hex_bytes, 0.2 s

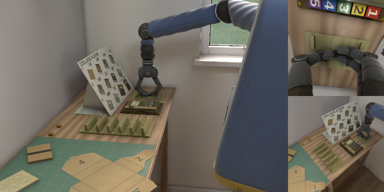R 11 646 1747, 0 100 1, -100 0 10, 9, tips 0 -19 158, 15 13 160, -15 13 160. Base. Camera 654, -1 35 94, 100 2 0

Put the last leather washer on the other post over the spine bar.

8038037FD81581881CF078007D980D800831811800830813800800800
